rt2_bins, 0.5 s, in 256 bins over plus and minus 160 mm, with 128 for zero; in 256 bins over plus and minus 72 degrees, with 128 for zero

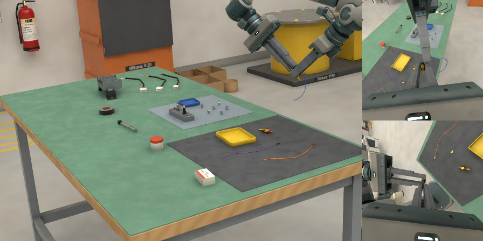R 551 -188 213, -24 67 -70, 25 -66 -71, 7. L 558 -158 197, 23 -67 -71, -94 -33 0, 18. Camera 1853 1072 652, -53 -78 -32, -81 58 -7

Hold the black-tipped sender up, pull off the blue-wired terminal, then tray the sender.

0 124 122 128 128 128 128 255 128 128 128 128 128 128 255
